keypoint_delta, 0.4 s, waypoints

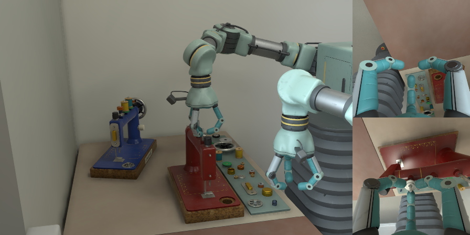R 69 388 1112, 3 100 -2, 49 0 87, 21, tips 0 -20 133, 15 9 132, -16 9 132. L 259 433 844, 0 100 0, -91 0 -40, 33, tips 0 24 133, 21 -12 132, -21 -12 132. Base. Camera 600, -1 29 96, 100 3 0

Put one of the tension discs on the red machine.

R500512500508500513493500488t500519486i478486479m523487480 L500500500496500498504500502t500500500i500500500m500500500 B500500500
